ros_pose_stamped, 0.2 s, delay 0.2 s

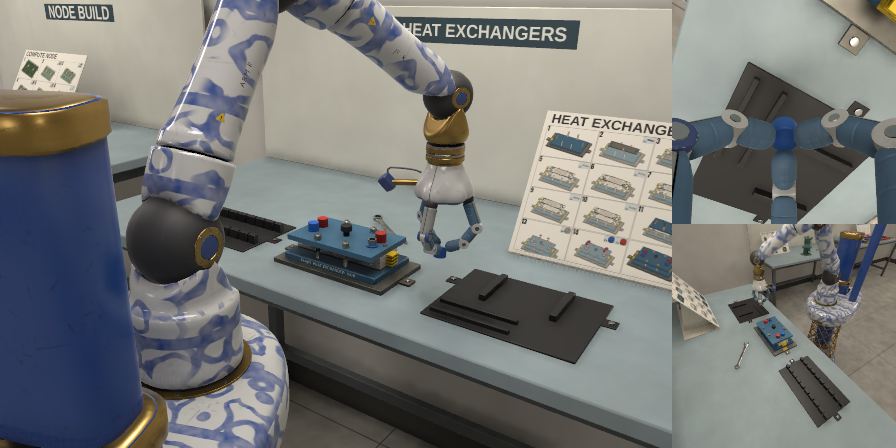R 397 -284 99, 0 -1 -100, 93 -38 0, 15, tips 0 -15 133, 14 8 133, -13 7 133. Base. Camera -546 -354 496, 91 24 -35, 25 -97 -1
pose: {position: {x: 0.3968, y: -0.2839, z: 0.0985}, orientation: {x: 0.830, y: 0.558, z: -0.004, w: 0.004}}
gripper: {position: 0.0149}
thumb: {thumb_x: 0.0000, thumb_y: -0.0154, thumb_z: 0.1328}
index: {index_x: 0.0140, index_y: 0.0082, index_z: 0.1325}
middle: {middle_x: -0.0126, middle_y: 0.0074, middle_z: 0.1329}
base: {forward: 0.0000, left: 0.0000, turn_left: 0.000}

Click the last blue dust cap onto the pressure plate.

pose: {position: {x: 0.4556, y: -0.1851, z: 0.0983}, orientation: {x: 0.830, y: 0.558, z: -0.001, w: 0.002}}
gripper: {position: 0.0001}
thumb: {thumb_x: 0.0000, thumb_y: -0.0079, thumb_z: 0.1277}
index: {index_x: 0.0038, index_y: 0.0019, index_z: 0.1249}
middle: {middle_x: -0.0020, middle_y: 0.0011, middle_z: 0.1254}
base: {forward: -0.0001, left: 0.0000, turn_left: 0.000}
